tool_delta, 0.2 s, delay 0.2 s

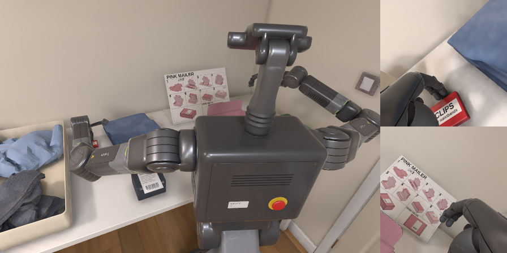R 345 477 1025, -21 91 37, -44 -42 79, 60, tips 15 9 124, 24 84 125, 7 84 125, -10 40 66, -21 39 60. L -481 776 930, 0 100 0, 42 0 -91, 62, tips 15 -8 125, 23 -85 126, 6 -85 126, -10 -40 66, -21 -39 60. Base. Camera 791, 3 57 82, 100 -5 0

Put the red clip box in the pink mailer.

R500500500500500500499t500500500i500500500l500500500 L500500500500500500488t500494500i500506500m500507500r500500500l500500499 B500500500
